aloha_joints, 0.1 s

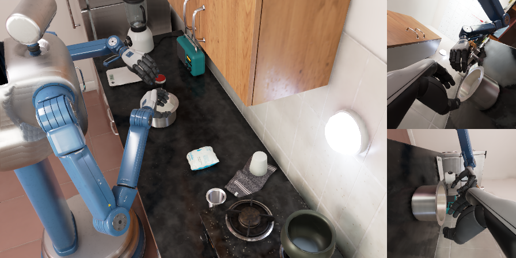R joints 7 28 -36 138 -147 52 126, 537 33 151, 75 25 -61, -13 96 23, 44, tips 21 34 176, 29 99 178, 6 99 178, -18 100 173, -39 103 155. L joints -19 51 10 128 112 -47 -78, 520 252 172, 46 -49 -74, -11 80 -60, 44, tips 22 -34 177, 30 -99 178, 6 -99 178, -18 -100 173, -39 -103 155. Torso joints 444. Camera 183 -1382 1406, 24 68 -70, 93 -36 -3
[-0.339, 0.896, 0.177, 2.233, 1.951, -0.818, -1.362, 0.32, 0.022, -0.034, 0.177, 0.030, -0.099, 0.178, 0.006, -0.099, 0.178, -0.018, -0.100, 0.173, -0.039, -0.103, 0.155, 0.123, 0.492, -0.636, 2.409, -2.573, 0.913, 2.191, 0.32, 0.021, 0.034, 0.176, 0.029, 0.099, 0.178, 0.006, 0.099, 0.178, -0.018, 0.100, 0.173, -0.039, 0.103, 0.155, 0.444]

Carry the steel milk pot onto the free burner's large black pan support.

[-0.344, 0.867, 0.136, 2.214, 1.931, -0.810, -1.405, 0.32, 0.022, -0.033, 0.177, 0.030, -0.098, 0.178, 0.006, -0.099, 0.178, -0.018, -0.101, 0.173, -0.039, -0.103, 0.155, 0.102, 0.490, -0.655, 2.384, -2.593, 0.876, 2.177, 0.32, 0.021, 0.035, 0.176, 0.029, 0.099, 0.178, 0.006, 0.099, 0.178, -0.018, 0.100, 0.173, -0.039, 0.103, 0.155, 0.444]
